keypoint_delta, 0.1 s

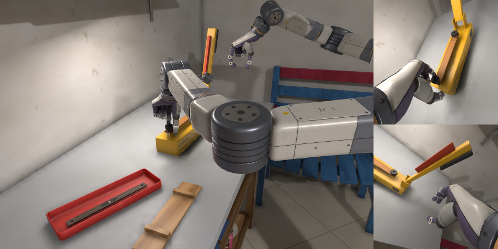R 211 252 1125, 0 100 0, -88 0 47, 44, tips 15 17 125, 24 76 125, 6 76 125, -10 40 66, -22 39 60. L -59 373 811, 0 100 0, 35 0 -94, 32, tips 15 -17 124, 13 -83 126, 6 -44 74, -10 -40 64, -21 -39 59. Base. Camera 475, -1 41 91, 100 3 0

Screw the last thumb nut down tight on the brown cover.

R501499499504500498496500502t500500500i500500500m500501500r500500500l500500500 L515501488499500502502500494t500500500i502509500m500500500r500500501l500500500
